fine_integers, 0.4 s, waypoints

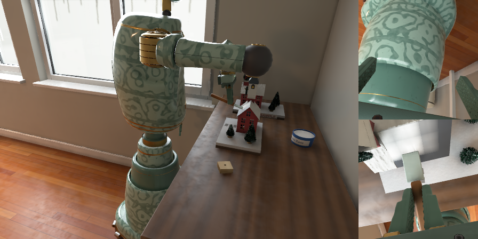R 349 -44 985, 17 -4 -99, -26 -97 0, 13. L 45 292 626, -1 -58 -82, 100 0 -1, 110. Base. Camera 203 -1008 1323, -7 91 -41, 100 9 1
34920,-4382,98462,30839,-4006,2670,1275,4453,29215,62613,18750,18722,-6022,11000,0,0,0

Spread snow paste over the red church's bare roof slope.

34903,-3944,98243,30884,-4019,2488,28,4468,29197,62620,18754,18727,-6022,11000,-11,0,-2
